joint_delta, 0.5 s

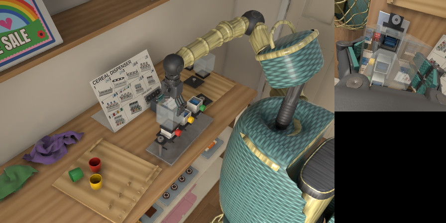R joints 111 32 83 124 107 84 -11, 538 10 279, 0 0 -100, 98 19 0, 94. Torso joints 691. Base. Camera -203 785 1229, 52 -53 -67, -69 -72 3

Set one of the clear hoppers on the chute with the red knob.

R500501500500500499500518 B500500500
